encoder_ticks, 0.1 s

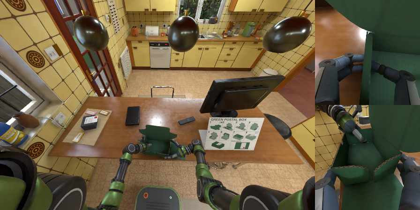R joints 10 7 57 59 -113 -27, 442 -61 44, 26 92 -30, 96 -27 3, 126, tips 0 -77 144, 12 77 145, -12 76 145. L joints -1 -14 92 54 -56 49, 496 134 15, 64 -5 -77, -8 -100 0, 5, tips 0 9 127, 12 -13 131, -12 -13 131. Torso joints 752. Base. Camera 112 4 927, 68 4 -74, 6 -100 0
2158,2129,2698,2724,760,1746,126,0,-77,144,12,77,145,-12,76,145,2036,1893,3097,2661,1413,2604,5,0,9,127,12,-13,131,-12,-13,131,752,0,0,2048

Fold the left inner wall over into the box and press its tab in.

2157,2133,2693,2723,759,1745,126,0,-77,145,12,77,145,-12,76,145,2046,1887,3057,2737,1451,2489,0,0,5,124,12,-8,129,-12,-9,128,751,0,0,2048
